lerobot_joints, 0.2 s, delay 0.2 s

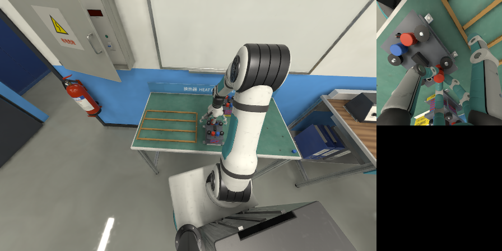R joints 20 24 119 0 38 2, 490 -152 120, 0 0 -100, 93 -37 0, 16, tips 0 -15 146, 89 -29 145, 9 13 147, -10 14 146, -89 -29 145. Torso joints 692. Base. Camera 12 166 828, 56 -16 -82, -27 -96 0
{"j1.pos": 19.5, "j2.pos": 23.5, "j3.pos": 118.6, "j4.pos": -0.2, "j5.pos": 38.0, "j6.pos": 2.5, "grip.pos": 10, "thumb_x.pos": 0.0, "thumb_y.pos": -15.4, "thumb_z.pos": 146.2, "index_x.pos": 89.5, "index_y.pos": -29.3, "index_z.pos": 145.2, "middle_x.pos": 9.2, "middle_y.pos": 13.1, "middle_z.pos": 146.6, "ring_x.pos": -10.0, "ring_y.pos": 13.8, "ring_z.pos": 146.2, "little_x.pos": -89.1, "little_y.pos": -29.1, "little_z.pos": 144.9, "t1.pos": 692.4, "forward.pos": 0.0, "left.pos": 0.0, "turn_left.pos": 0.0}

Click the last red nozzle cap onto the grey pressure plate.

{"j1.pos": 19.8, "j2.pos": 23.7, "j3.pos": 118.6, "j4.pos": 0.1, "j5.pos": 37.8, "j6.pos": 2.0, "grip.pos": 1, "thumb_x.pos": 0.0, "thumb_y.pos": 12.5, "thumb_z.pos": 126.2, "index_x.pos": 89.1, "index_y.pos": -29.3, "index_z.pos": 145.3, "middle_x.pos": -7.4, "middle_y.pos": -8.8, "middle_z.pos": 127.9, "ring_x.pos": 5.8, "ring_y.pos": -7.1, "ring_z.pos": 128.4, "little_x.pos": -89.2, "little_y.pos": -29.1, "little_z.pos": 144.8, "t1.pos": 692.4, "forward.pos": 0.1, "left.pos": -0.3, "turn_left.pos": 0.0}
